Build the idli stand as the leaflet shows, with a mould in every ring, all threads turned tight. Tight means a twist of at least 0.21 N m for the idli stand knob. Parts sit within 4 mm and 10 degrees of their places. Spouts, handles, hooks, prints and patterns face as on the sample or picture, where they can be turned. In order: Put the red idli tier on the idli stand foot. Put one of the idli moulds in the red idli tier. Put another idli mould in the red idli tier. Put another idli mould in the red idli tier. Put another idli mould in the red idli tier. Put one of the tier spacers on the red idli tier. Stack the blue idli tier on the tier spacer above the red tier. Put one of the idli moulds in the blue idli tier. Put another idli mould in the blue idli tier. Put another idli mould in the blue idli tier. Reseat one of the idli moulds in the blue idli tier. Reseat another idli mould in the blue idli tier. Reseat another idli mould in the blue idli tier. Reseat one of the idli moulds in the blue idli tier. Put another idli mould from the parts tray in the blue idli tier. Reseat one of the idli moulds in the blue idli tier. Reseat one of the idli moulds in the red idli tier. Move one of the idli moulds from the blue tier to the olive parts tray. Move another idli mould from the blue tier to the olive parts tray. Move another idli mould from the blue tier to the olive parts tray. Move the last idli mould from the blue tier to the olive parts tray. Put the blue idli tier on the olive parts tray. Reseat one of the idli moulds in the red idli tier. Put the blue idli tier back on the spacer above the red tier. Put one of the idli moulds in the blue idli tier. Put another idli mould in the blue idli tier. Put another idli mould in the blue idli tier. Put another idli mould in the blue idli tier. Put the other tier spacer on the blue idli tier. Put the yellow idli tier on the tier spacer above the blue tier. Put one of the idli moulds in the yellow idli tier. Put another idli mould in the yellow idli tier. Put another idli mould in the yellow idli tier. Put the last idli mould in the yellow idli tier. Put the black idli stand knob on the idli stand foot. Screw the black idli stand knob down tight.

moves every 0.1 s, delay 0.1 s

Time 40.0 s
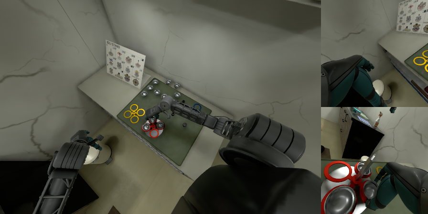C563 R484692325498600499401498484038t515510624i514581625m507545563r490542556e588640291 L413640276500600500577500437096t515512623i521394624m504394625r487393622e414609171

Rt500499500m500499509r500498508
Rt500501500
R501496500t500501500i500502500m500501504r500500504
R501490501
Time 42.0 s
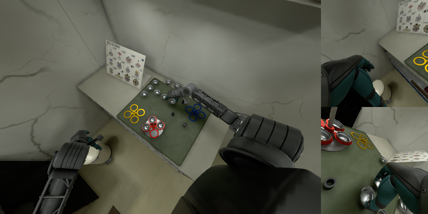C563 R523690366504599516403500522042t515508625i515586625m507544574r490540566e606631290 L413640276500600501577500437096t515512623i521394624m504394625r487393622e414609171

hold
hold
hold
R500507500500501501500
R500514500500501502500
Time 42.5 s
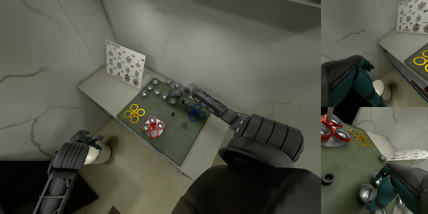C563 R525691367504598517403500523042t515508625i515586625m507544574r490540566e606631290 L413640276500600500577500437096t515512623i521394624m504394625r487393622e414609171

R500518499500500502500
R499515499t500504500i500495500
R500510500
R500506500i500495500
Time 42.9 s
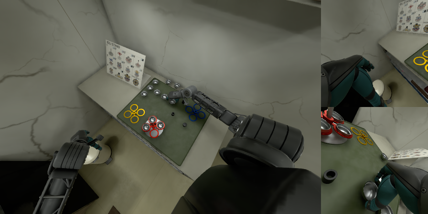C563 R524697367502599517403498524041t515508625i515585625m507544574r490540566e605632289 L413640276500600500577500437096t515512623i521394624m504394625r487393622e414609171

Rt500503500i500495500
Rt500503500i500495500
R500500500t500503500i500495500
R500499500
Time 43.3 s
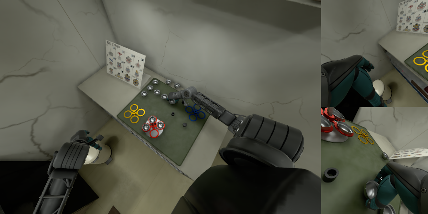C563 R524698367502599517403498523035t515512625i515579625m507544574r490540566e604633289 L413640276500600500577500437096t515512623i521394624m504394625r487393622e414609171

R500494499t500509499i501491499m500500497r500500498
R499488498t501515498i502486498r500500497
R497484491500499500500t501516498i502485497m500500497
R494483480500497500500t501517498i502483497m500500497r500500497e507500489
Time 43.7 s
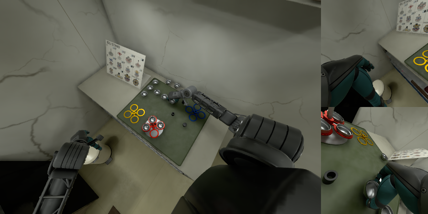C563 R524695366502599517403498524032t515513624i515577625m507544572r490540563e605632289 L413640276500600500577500437096t515512623i521394624m504394625r487393622e414609171

R489483466500495500500m500500497r500500497
R485483455500492500500t501517498m500500497
R483484449500490500500m500500497r500500497
R483485446500489500500
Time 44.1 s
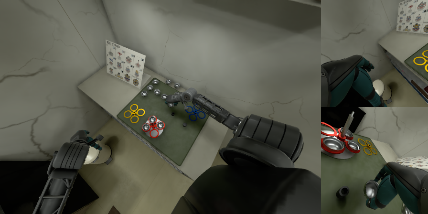C563 R520688352501598518401498515032t515513624i515577625m507544568r490540560e609632284 L413640276500600500577500437096t515512623i521394624m504394625r487393622e414609171

R482486444500488500500m500500497r500501497
R481486444500487500500e507498486
R480487445499487500500m500500497e504499489
R479487446499487500500m500501498r500501499e501500492
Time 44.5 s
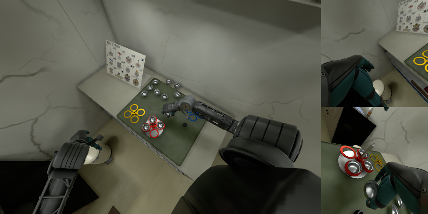C563 R512682330498598518400498499032t515513624i515577625m507544565r490541557e613630278 L413640276500600500577500437096t515512623i521394624m504394625r487393622e414609171

R478487449499487500500e498502496
R476487453500488500500e493506498
R474488460500489500500e488509501
R473490467500491500500
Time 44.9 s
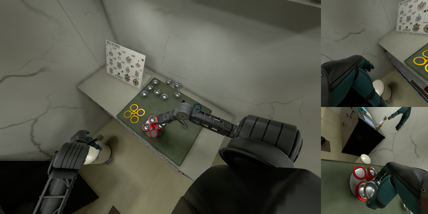C563 R503677310495598517402499482033t515513624i515577625m507545563r490542556e612631275 L413640276500600500577500437096t515512623i521394624m504394625r487393622e414609171

R473494475499493500500
R474498481499494500500
R478507486499494500500
R482515489500495501500
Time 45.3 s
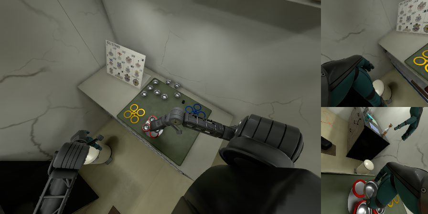C563 R493675300494598516404499472033t515513624i515577625m507545563r490542556e604636277 L413640276500600500577500437096t515512623i521394624m504394625r487393622e414609171

R489524492500496500500
R493527495500496500500
R498520498
Rt502517497m500500499r500501499
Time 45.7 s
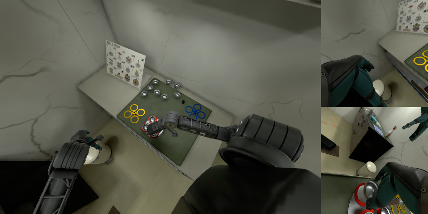C563 R488685297493599516406499466033t515513624i515577625m507545563r490542556e600638278 L413640276500600500577500437096t515512623i521394624m504394625r487393622e414609171

hold
hold
hold
R500508501e499502497
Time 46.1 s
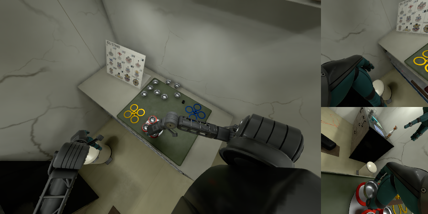C563 R488685297493598516406499466033t516513624i515577625m507545562r490543555e600638278 L413640276500600500577500437096t515512623i521394624m504394625r487393622e414609171

R500516501e498502496
R500519501e498502496
R500514500t501513499i501487498
R500508500t500504500i500496500
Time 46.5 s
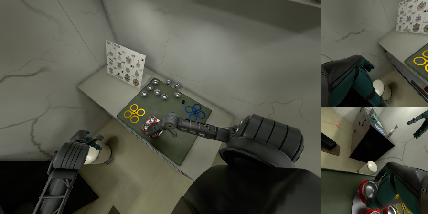C563 R488691297493598516406499466033t516513624i515577625m507545562r490543555e600639277 L413640276500600500577500437096t515512623i521394624m504394625r487393622e414609171

R500504500t500499500i500501500
Rt500497500i500503500
Rt500495500i500505500
Rt500495500i500506500m500499505r500498504
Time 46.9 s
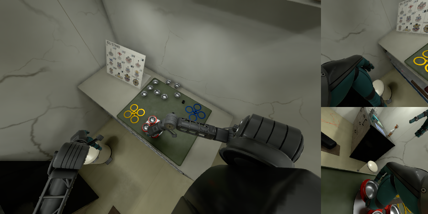C563 R488692297493598516406499466036t515511624i515580625m507545562r490543555e599639277 L413640276500600500577500437096t515512623i521394624m504394625r487393622e414609171

Rm500499506r500499505
Rt500498500m500501507r500500507
R500496500i500502500m500500506r500499506
R500489500t499500500m500500505
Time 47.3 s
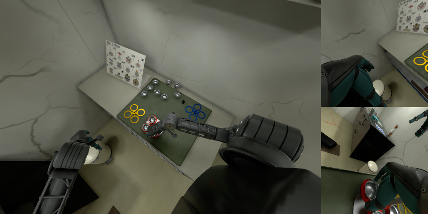C563 R488692297493598516406499466043t515506624i515585625m507545569r490542562e599639277 L413640276500600500577500437096t515512623i521394624m504394625r487393622e414609171

R504485501499500500500t500501500m500499504r500498503
R511485502497502500500t500501500
R519489504496503499500t500512500i500488500
R525494506495504499500t500512500r500500501
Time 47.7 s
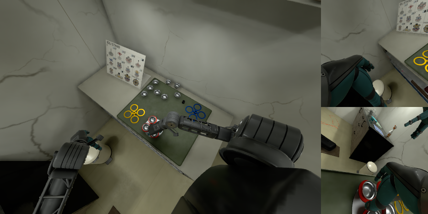C563 R491687298493599513405498468043t515507624i515586625m507544574r490540565e601638277 L413640276500600501577500437096t515512623i521394624m504394625r487393622e414609171

R527498509494504499500t500511500i500488500
R525499512494505499500t500507500e518488499
R524499518493506499500t500501500i500497500e514490502
R523500524492506498500t500502500e512490506
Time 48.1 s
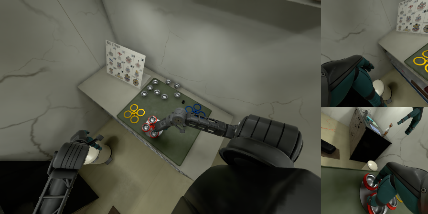C563 R501686301495600506404497474023t515520624i515572626m507544574r490540566e609633278 L413640276500600501577500437096t515512623i521394624m504394625r487393622e414609171

R525500532491507498500i500496500e509490511
R526499539489509498500t501506499i501492498m500500499r500500498e506491513
R526500544487510497500t500502500i500498500m499500500r500500499e503494515
R526501547487511497500i500503500r500501500
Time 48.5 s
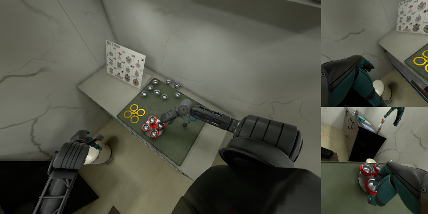C563 R511686314498600492401496485017t516523624i516567625m507544574r490540565e613629281 L413640276500600501577500437096t515512623i521394624m504394625r487393622e414609171

R524502546488510497500i499505501m500500501r500500501
R522503541489509498500
R519505535491507498500
R515507529493505499500
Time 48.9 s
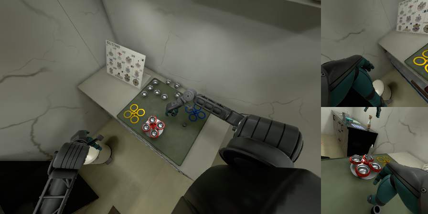C563 R521686331499597476400498498020t515523624i515571626m506543574r490540566e612627288 L413640276500600501577500437096t515512623i521394624m504394625r487393622e414609171

R511511521495504499500
R507514514497503499500
R504512508498502499500
R502506503
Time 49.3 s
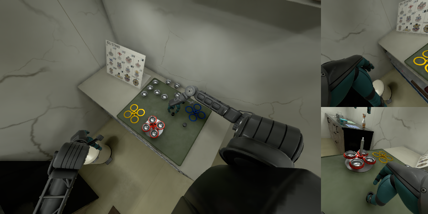C563 R525691339499595470400500504020t515523624i515571626m506543574r490540566e610628292 L413640276500600500577500437096t515512623i521394624m504394625r487393622e414609171

hold
hold
hold
R500508500
R500515500
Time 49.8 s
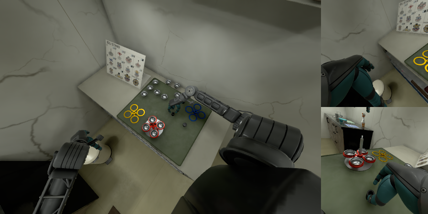C563 R525692339499595469400500504020t515523624i515571626m506543574r490540566e609628292 L413640276500600500577500437096t515512623i521394624m504394625r487393622e414609171

R499518499
R499515499t500505500i500494500
R500511500
R501506500t500505500i500494500
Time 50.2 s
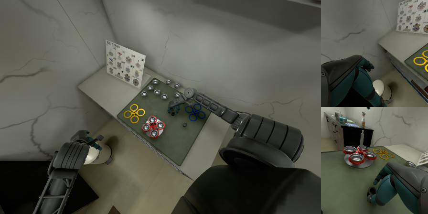C563 R525698339499595469400500504018t515524624i515570626m506543574r490540566e607630292 L413640276500600500577500437096t515512623i521394624m504394625r487393622e414609171

R500503500t500504500i501494500
R500501500t500504500i501494500
Rt499500500i500498500
Rt500505498i500494498m500500499r500500499
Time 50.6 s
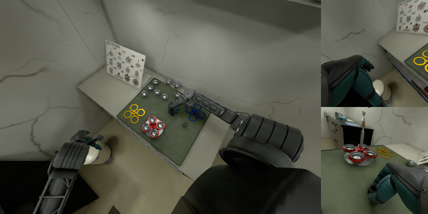C563 R525699339499595469400500504010t515528625i516564626m506543574r490540566e607630292 L413640276500600500577500437096t515512623i521394624m504394625r487393622e414609171

Rt501511497i501489496m500500497r500500497
R500499500t501515496i502486495
R500494500m500500497r500500497
R500486500t501515496m500500497r500500497
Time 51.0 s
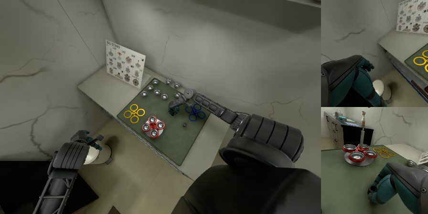C563 R525699339499595469400500504009t515529624i515562625m507544572r490540564e607630292 L413640276500600500577500437096t515512623i521394624m504394625r487393622e414609171

R499478500m500500497
R497472499m500500497r500500497
R495470497
R493471494m500500497r500501497
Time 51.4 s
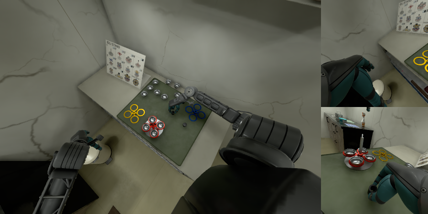C563 R525692339499595469400500504009t515529624i515562625m507544569r490540560e609628292 L413640276500600500577500437096t515512623i521394624m504394625r487393622e414609171

R490472493
R488474491m500500497r500501498
R485476490
R483478488m500501497r500501499
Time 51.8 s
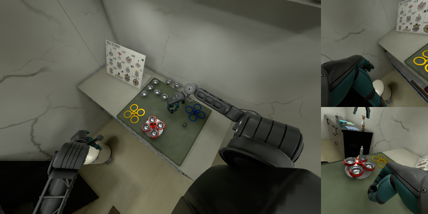C563 R521680336499595469400500504009t515529624i515562625m507544566r490541557e611626293 L413640276500600500577500437096t515512623i521394624m504394625r487393622e414609171

R480480486
R477481484
R474483482r500501499
R470483479
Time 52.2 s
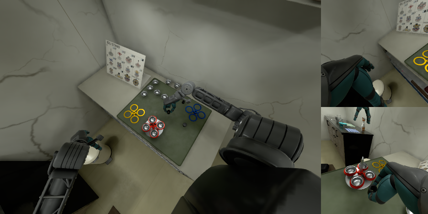C563 R513672331499595469400500504009t515529624i515562625m507545563r490542556e610626295 L413640276500600500577500437096t515512623i521394624m504394625r487393622e414609171

R464482475
R459480471e477512507
R458482471e473514506
R462485473
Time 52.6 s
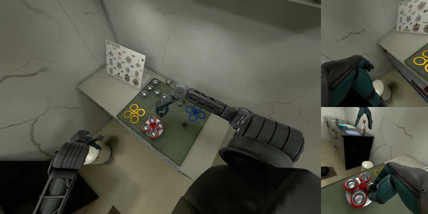C563 R500665321499595469400501504009t515529624i515562625m507545563r490543556e604629298 L413640276500600500577500437096t515512623i521394624m504394625r487393622e414609171

R471491479
R480497486
R490500493
hold
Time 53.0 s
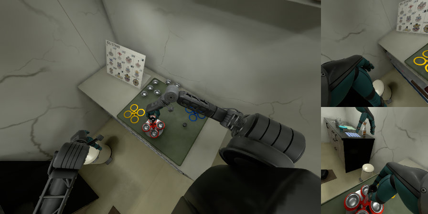C563 R487661312499595469400500504009t515529624i515562625m507545563r490543556e595633300 L413640276500600500577500437096t515512623i521394624m504394625r487393622e414609171

R500500500
hold
hold
hold
R501505500
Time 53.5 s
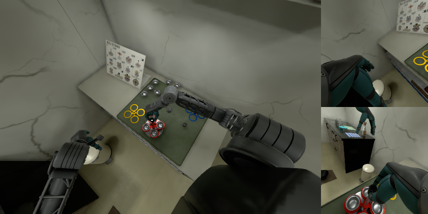C563 R486661311499595469400500504009t515529624i515562625m507545563r490543556e594633300 L413640276500600500577500437096t515512623i521394624m504394625r487393622e414609171

R501510499
R501513499
R501513500
R500514500
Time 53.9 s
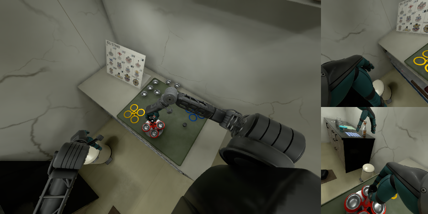C563 R487664311499595469400500504009t515529624i515562625m507545563r490543556e595634299 L413640276500600500577500437096t515512623i521394624m504394625r487393622e414609171

R500516500
R500524500
R501531500
R500536500
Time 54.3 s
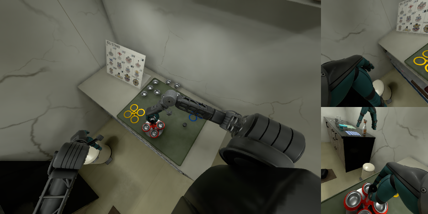C563 R487671311499595469400500504009t515529624i515562625m507545563r490543556e595634297 L413640276500600500577500437096t515512623i521394624m504394625r487393622e414609171

R500534500
R500527500
R500519500t501511497i501490497
R500510500t500504499i500497499
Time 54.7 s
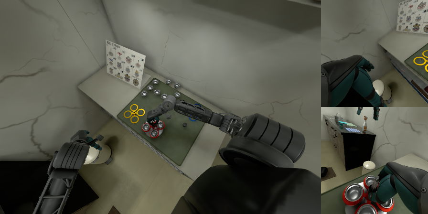C563 R487684311499595469400500504009t515529624i515562625m507545563r490543556e594636294 L413640276500600500577500437096t515512623i521394624m504394625r487393622e414609171

Rt500499500i500501500
Rt500497500i500503500
R500500500t500495500i500504500
Rt500495500i500506500m500499505r500498504
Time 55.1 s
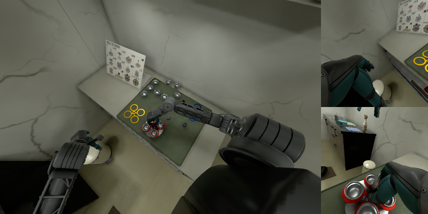C563 R487686311499595469400500504012t515527624i515564625m507545563r490543556e594636294 L413640276500600500577500437096t515512623i521394624m504394625r487393622e414609171

Rt500498500m500498507r500499505
Ri500502500m499499509r500499505
R500496502500501500500t500499500i500502500r500499506
R501489504500503500500m500501504r500499505e501500498
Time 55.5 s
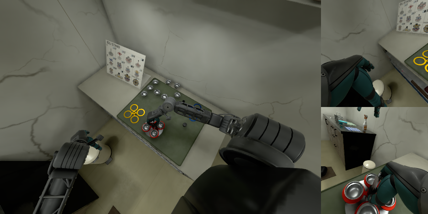C563 R487687311499595469400500504018t515524624i515570625m507543570r490542560e594636293 L413640276500600500577500437096t515512623i521394624m504394625r487393622e414609171

R505485507500505500500m500500502r500499504
R511484509499506500500m500500502
R521488512499508500500t500498500i500501500
R530492515500511500500
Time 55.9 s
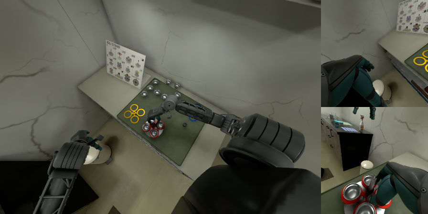C563 R489682314497595469401500510020t515523624i515572625m506543574r490540566e597636293 L413640276500600500577500437096t515512623i521394624m504394625r487393622e414609171

R539498516500514500500
R545502517499517500500
R548505517499519500500e533487465
R549507516499520500500e529489460
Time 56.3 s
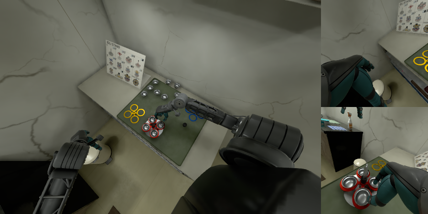C563 R503680320491595469404500528022t515521624i515573625m506543574r490540566e609631287 L413640276500600501577500437096t515512623i521394624m504394625r487393622e414609171

R548508515499520500500
R548509516500520500500
R549508517500520500500
R552509517499520500500
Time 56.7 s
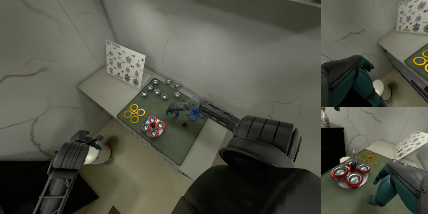C563 R522682327482594472416500554022t515521624i515573625m506543574r490540566e619626271 L413640276500600501577500437096t515512623i521394624m504394625r487393622e414609171

R554509518499519500500
R555509519500516500500
R556509519500511500500
R556509519
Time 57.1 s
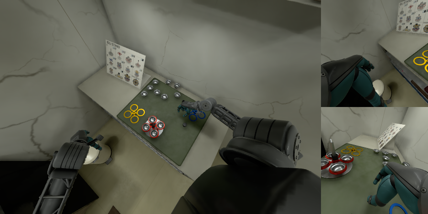C563 R543686334475594477432500573022t515521624i515573625m506543574r490540566e625620259 L413640276500600501577500437096t515512623i521394624m504394625r487393622e414609171

R554510519500502500500
R550510518
R542511515
R531511511
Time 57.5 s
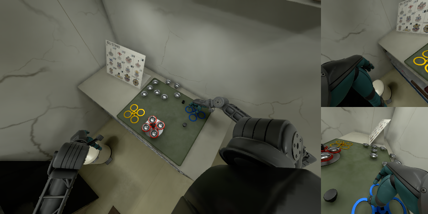C563 R564690342474594478436500577022t515521624i515573625m506543574r490540566e628616258 L413640276500600501577500437096t515512623i521394624m504394625r487393622e414609171

R518509507
R508505503
hold
hold
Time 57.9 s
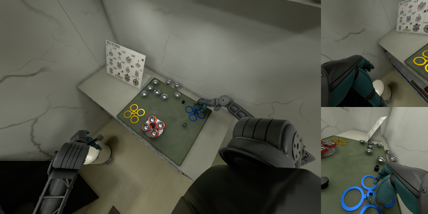C563 R573693345473594478436500577022t515521624i515573625m506543574r490540566e628616260 L413640276500600500577500437096t515512623i521394624m504394625r487393622e414609171

hold
R499508499
R499515499
R499518499
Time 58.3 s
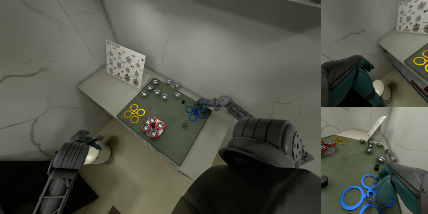C563 R573695345474594478436500577022t515521624i515573625m506543574r490540566e628616260 L413640276500600500577500437096t515512623i521394624m504394625r487393622e414609171

R499515500t500505500i500495500
R500511500
R500507500t500505500i500495500
R500503500t500499500i500495500
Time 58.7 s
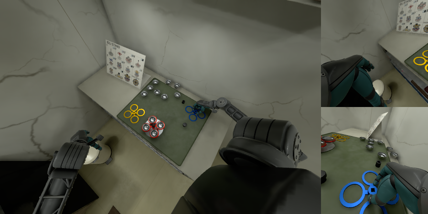C563 R573700345473594478436500577017t515524624i515569626m506543574r490540566e626619261 L413640276500600500577500437096t515512623i521394624m504394625r487393622e414609171

Ri500495500
Ri500495500
Ri500494500
Ri500493500
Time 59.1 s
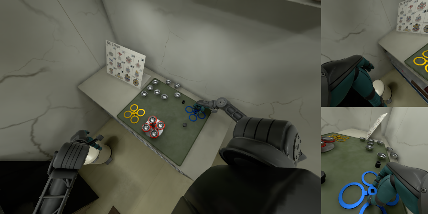C563 R573700345473594478436499577018t515522625i516566626m506543574r490540566e625620260 L413640276500600501577500437096t515512623i521394624m504394625r487393622e414609171

Ri500492499
Ri500492499
Ri501492499
Rt500505499i501494498
Rt500512498i502489496m500500497r500500498
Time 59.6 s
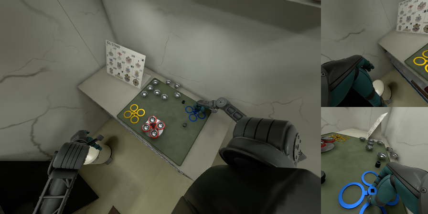C563 R573700346473594478436500577015t516522624i516560627m506543574r490540566e625620261 L413640276500600501577500437096t515512623i521394624m504394625r487393622e414609171

R501501498t501519495i503483493r500500497
R501499498i503482493m500500497
R501493498500497500500t500519495i503481493m500500497r500500497
R500486499500494500500m500500497r500500497
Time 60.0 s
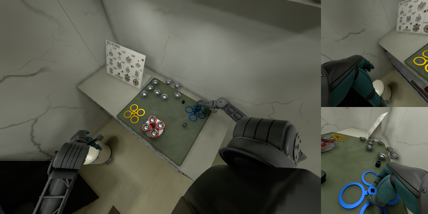C563 R573700345474594478436500577013t516524624i516559626m506544571r490540563e626619261 L413640276500600500577500437096t515512623i521394624m504394625r487393622e414609171

R498476501500490500500t501518496m500500497
R495469500500487500500t501513498i502487496m500500497r500500497
R491465498500485500500t501508498i501491497m500500497
R487466496500483500500t502511498i502489497m500500497r500501497
